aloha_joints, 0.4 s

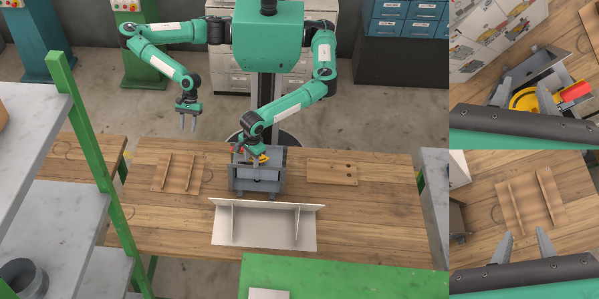R joints 116 66 -123 129 -116 68 77, 536 -322 195, 47 -7 -88, -15 -99 0, 40. L joints 97 2 -94 51 -82 90 3, 734 -24 237, 1 -1 -100, -71 -70 0, 44. Torso joints 684. Base. Camera 1870 54 1579, -66 -11 -75, -12 99 -4
[1.689, 0.035, -1.646, 0.889, -1.439, 1.577, 0.059, 0.40, 2.027, 1.150, -2.139, 2.258, -2.024, 1.195, 1.349, 0.37, 0.684, 0.000, 0.000, 0.000]

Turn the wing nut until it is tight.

[1.713, 0.084, -1.634, 1.060, -1.428, 1.584, 0.181, 0.20, 2.027, 1.150, -2.139, 2.258, -2.024, 1.195, 1.349, 0.37, 0.684, 0.000, 0.000, 0.000]
